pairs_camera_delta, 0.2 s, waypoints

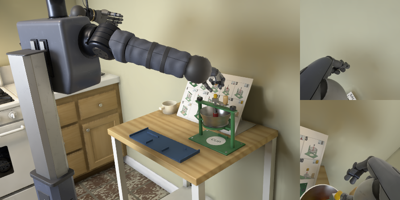R 296 -56 1348, 41 83 38, 91 -38 -16, 26, tips 15 27 124, 24 68 126, 6 68 126, -10 40 66, -21 39 59. L -158 -439 1554, 99 10 3, 1 17 -98, 96, tips 15 12 123, 21 -106 124, 4 -106 125, -13 -107 122, -28 -104 102. Base. Camera 693, -8 -94 -33

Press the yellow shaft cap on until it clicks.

R: position x=+0 y=+0 z=+0 rotation rx=+0.0 ry=-0.1 rz=+0.1 grip=+1 thumb thumb_x=+16 thumb_y=+8 thumb_z=-2 index index_x=+1 index_y=+12 index_z=+1 middle middle_x=+0 middle_y=+6 middle_z=+1 ring ring_x=+0 ring_y=+0 ring_z=+3 little little_x=+0 little_y=+0 little_z=+0 | L: position x=+0 y=+0 z=+0 thumb thumb_x=+0 thumb_y=+0 thumb_z=+0 | base forward=+0 left=+0 turn_left=+0.0
